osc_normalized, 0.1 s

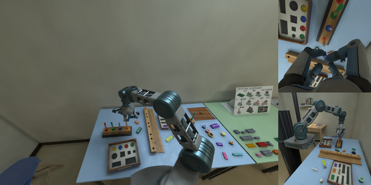R 503 207 939, 0 0 -100, 92 -39 0, 9, tips 0 -14 157, 21 0 124, 0 14 158, -21 0 125. Base. Camera 26 156 1570, 79 -6 -61, -8 -100 0

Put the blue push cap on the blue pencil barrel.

[-0.017, 0.116, 0.025, 0.005, 0.000, -0.059, 1.00, 0.000, 0.000, 0.000, 0.000, 0.000, 0.000, 0.000, 0.000, 0.000, 0.000, 0.000, 0.000, 0.000, 0.000, 0.000]
